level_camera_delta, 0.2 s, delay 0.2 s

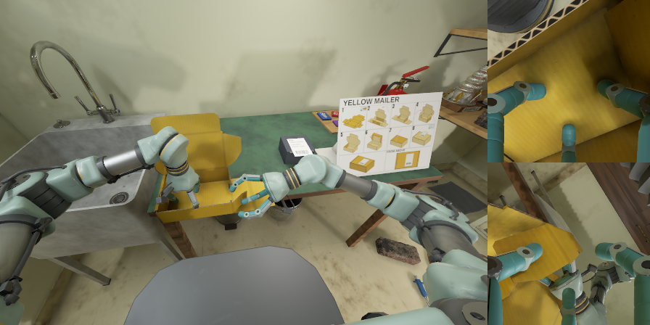R -10 447 300, -89 42 -17, -28 -81 -52, 70, tips 0 -43 147, 37 22 147, -37 22 147. L -189 505 348, -1 100 1, -99 -1 -15, 66, tips 0 46 146, 33 -19 144, -34 -19 145. Base. Head -9 43. Camera 521, 0 69 72, 100 0 0

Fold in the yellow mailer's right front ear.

R429498504492494498500t500500499i499500500m500500500 L500513499499501499511t500501501i507496502m494496502 B500500500
